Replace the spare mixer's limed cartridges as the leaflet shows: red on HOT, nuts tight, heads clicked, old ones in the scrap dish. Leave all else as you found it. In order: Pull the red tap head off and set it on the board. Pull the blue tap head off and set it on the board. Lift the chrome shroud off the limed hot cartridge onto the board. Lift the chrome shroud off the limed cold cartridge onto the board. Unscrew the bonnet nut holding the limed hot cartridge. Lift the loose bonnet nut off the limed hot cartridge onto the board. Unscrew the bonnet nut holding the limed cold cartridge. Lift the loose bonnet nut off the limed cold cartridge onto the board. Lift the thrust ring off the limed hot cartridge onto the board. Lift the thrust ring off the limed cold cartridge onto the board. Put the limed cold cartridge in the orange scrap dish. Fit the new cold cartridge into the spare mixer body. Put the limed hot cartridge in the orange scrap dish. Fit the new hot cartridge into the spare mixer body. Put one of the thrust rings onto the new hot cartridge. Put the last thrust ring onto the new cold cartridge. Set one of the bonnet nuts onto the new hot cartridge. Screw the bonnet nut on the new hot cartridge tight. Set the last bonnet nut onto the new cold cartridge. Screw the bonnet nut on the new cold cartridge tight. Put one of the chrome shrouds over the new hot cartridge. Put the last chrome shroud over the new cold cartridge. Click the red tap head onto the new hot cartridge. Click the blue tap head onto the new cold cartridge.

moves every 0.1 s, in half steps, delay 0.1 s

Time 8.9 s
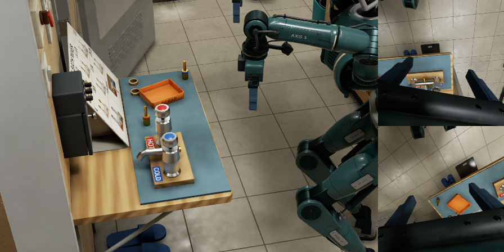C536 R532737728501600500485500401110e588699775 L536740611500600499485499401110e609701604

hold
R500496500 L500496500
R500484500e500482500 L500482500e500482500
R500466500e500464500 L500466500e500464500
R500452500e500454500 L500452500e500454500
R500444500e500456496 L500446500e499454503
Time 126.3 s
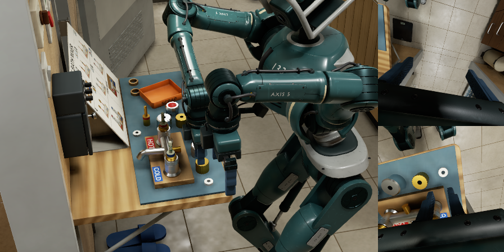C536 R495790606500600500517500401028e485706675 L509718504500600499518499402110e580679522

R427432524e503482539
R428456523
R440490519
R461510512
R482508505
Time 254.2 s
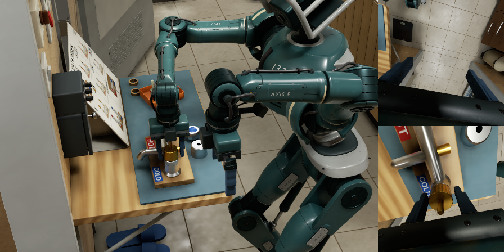C536 R475793613501600501597499523053e479730687 L509718504500600499518499402110e580679522

R500500500500390500500e500500500
R500500500500388500500
R500500500500388500500
R500500500500386500500e500502500
R500500500500388500500
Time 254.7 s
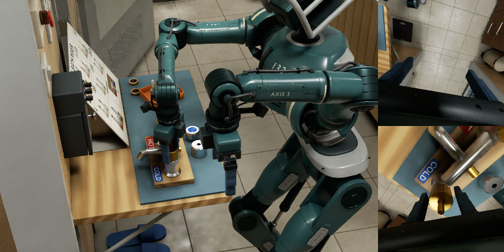C536 R476793613500600501532499595053e479731687 L509718504500600499518499402110e580679522

R500500500500388500500
R500500500500386500500e500502500
R500500500500388500500
R500500500498390501500e500496500
R500500500500388500500
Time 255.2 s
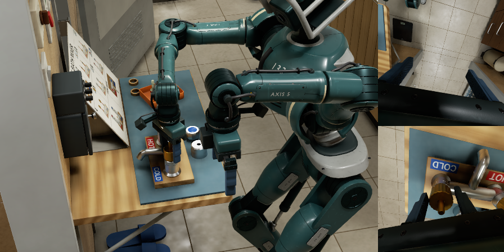C536 R476793613500600501436500577053e479731687 L509718504500600499518499402110e580679522

R500500500500394500500
R500500500500432500500
R500500500
hold
R500500500500500500482
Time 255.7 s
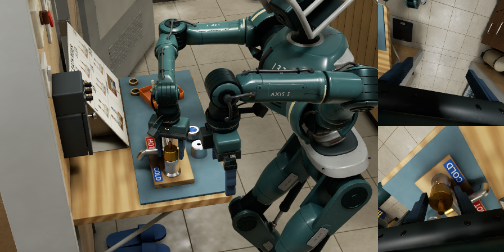C536 R475793613500600500403500526053e479732687 L509718504500600499518499402110e580679522

hold
hold
hold
hold
hold
R500500500500546500500
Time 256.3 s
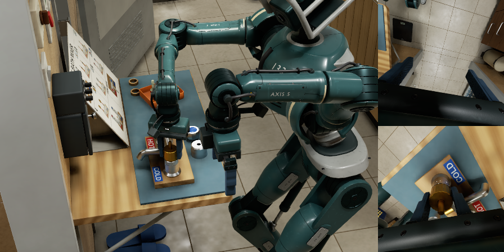C536 R475793613500600500403500526042e479732687 L509718504500600499518499402110e580679522

R500500500500592500500e500496500
R500500500500612500500
R500500500500614500500e500496500
R500500500500612500500
R500500500500612500500e501492502
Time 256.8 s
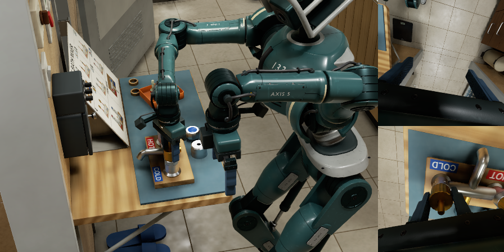C536 R475793613500600501455499589042e479731687 L509718504500600499518499402110e580678522

R500500500500614500500
R500500500500612500500
R500500500500612500500
R500500500500614500500e500496500
R500500500500614500500
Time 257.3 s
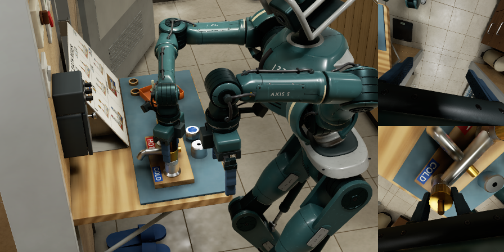C536 R475793613500600501553499585042e479731687 L509718504500600499518499402110e580679522

R500500500498612501500
R500500500498614501500e500496500
R500500500498614501500
R500500500498612501500
R500500500500614500500e500498500
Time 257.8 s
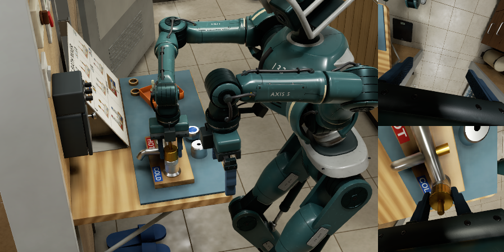C536 R475793613501600501600499498042e479730687 L509718504500600499518499402110e580679522

R500500500500612500500
R500500500500612500500e501490502
R500500500500614500500
R500500500500614500500
R500500500500614500500
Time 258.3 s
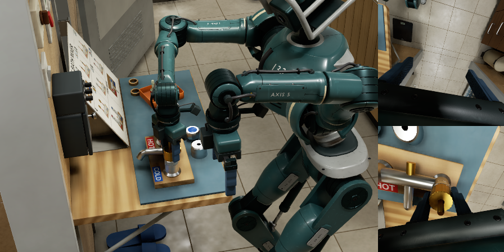C536 R475794613501600501550500413042e479729687 L509718504500600499518499402110e580679522

R500500500500612500500e500496500
R500500500500596500500
R500500500500578500500
R500500500500570500500
R500500500500570500500e501490502
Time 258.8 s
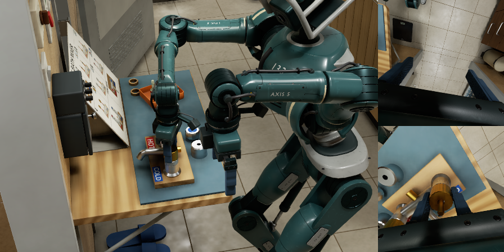C536 R475794613501600501468501405042e479728687 L509718504500600499518499402110e580679522

R500500500500572500500
R500500500500566500500
R500500500498544501500
hold
R500500500500506500500
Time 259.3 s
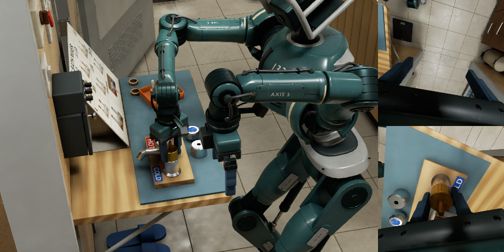C536 R475794613500600500427501432042e479727687 L509718504500600499518499402110e580679522

hold
R500500500
R500500500500502500512
hold
hold
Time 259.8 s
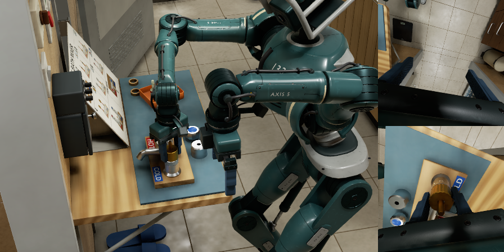C536 R475794613501600501426501433048e479727687 L509718504500600499518499402110e580679522

hold
R500498500
R500484500
R500468500
R500456500
R500448500
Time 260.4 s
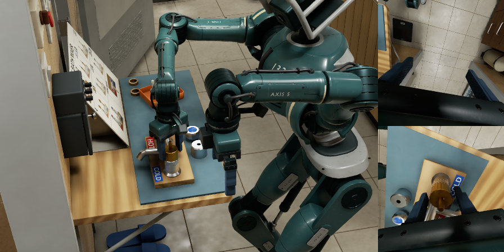C536 R475790613500600501425501433054e479726687 L509718504500600499518499402110e580679522

R500444500
R500444504500498500514
R498448533500488500500e505472534
R494452565500476500500e508472564
R491464587500470500500
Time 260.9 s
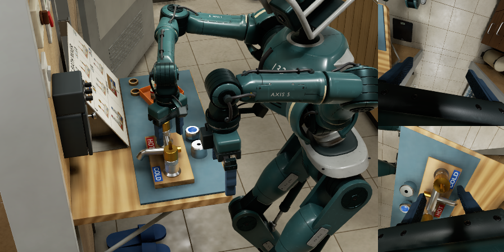C536 R475776615500600500428500431068e480719690 L509718504500600499518499402110e580679522

R489474597500470500500
R488484604500470500500
R489492606502472499500
R488502604502472499500
R489512602502470499500e537514589
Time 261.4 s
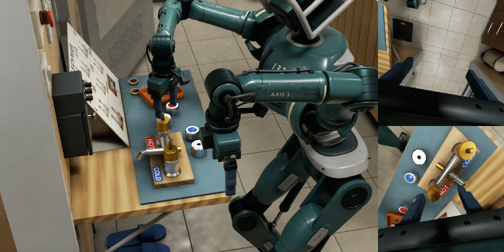C536 R472770641500600500449500414068e485718715 L509718504500600499518499402110e580679522

R489524602502470499500e543518588
R490534599500470500500e547526582
R492548589500472500500e545532571
R489562581501472502500e543530558
R492580564503470501500
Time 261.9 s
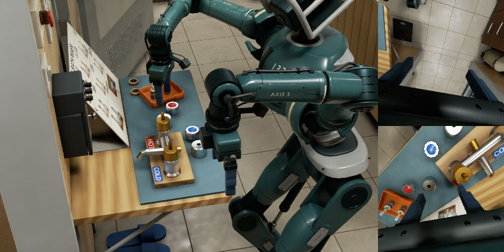C536 R470777667501600499474500404068e496725737 L509718504500600499518499402110e580679522

R494588547502470499500
R496584527500470500500
R498568513500472500500
R500540504
R500512500501494502500
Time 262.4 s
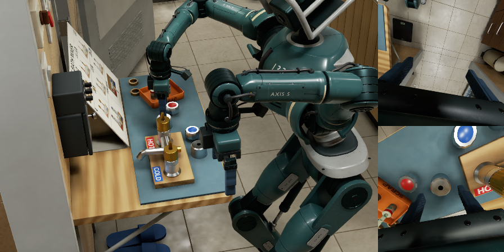C536 R469798678501600500501500400068e502733744 L509718504500600499518499402110e580679522

R499500498
R500498500500500500500
hold
hold
R497522499
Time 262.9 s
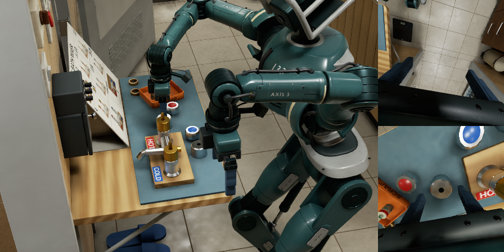C536 R469799678501600500503500400068e501734744 L509718504500600499518499402110e580679522

R497546499
R500558500
R500552500
R500536500
R500518500
